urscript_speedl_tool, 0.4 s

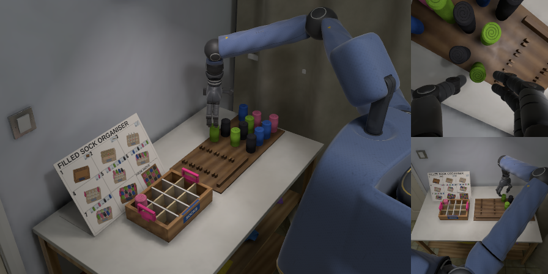R 39 1051 1698, 0 100 -1, -14 -1 -99, 55, tips 0 -39 177, 15 38 178, -15 38 178. Base. Camera 1960, 0 56 83, 100 0 0

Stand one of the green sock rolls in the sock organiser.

speedl(in_tool([0.005, -0.011, 0.012, 0.00, 0.00, 0.00]), a=5)
rq_move(163)
set_thumb([0.000, 0.000, 0.000])
set_index([0.000, 0.000, 0.000])
set_middle([0.000, 0.000, 0.000])
set_base([0.000, 0.000, 0.000])
